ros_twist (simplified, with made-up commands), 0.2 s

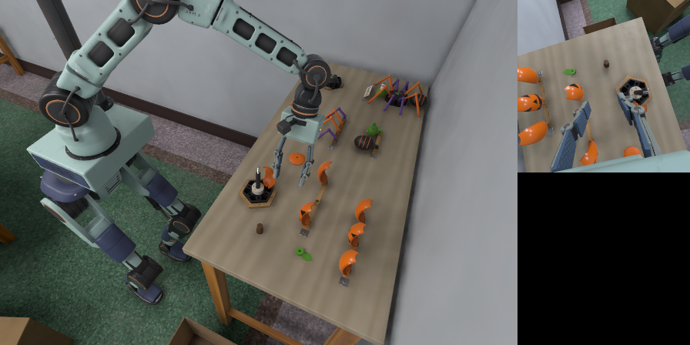R 577 151 938, 1 -30 -95, -100 0 -1, 62. Base. Camera 720 -367 1569, -27 59 -76, 90 43 1

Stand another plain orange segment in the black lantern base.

twist: {linear: {x: 0.209, y: -0.163, z: 0.011}, angular: {x: -0.03, y: 0.00, z: 1.89}}
gripper: {position: 0.062}
cmd_vel: {linear: {x: 0.000, y: 0.000}, angular: {z: 0.00}}
